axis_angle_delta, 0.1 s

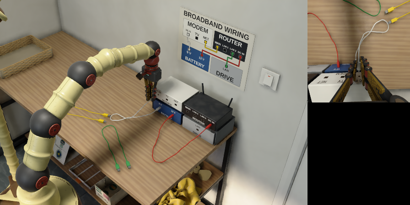R 689 272 130, 0 0 -100, -34 94 0, 11. Camera 24 -1048 1277, 36 69 -62, 89 -45 0

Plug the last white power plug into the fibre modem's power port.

position: 0.3 0.1 0.1; rotation: -0.11 0.10 0.99 0.5; gripper: 0.1
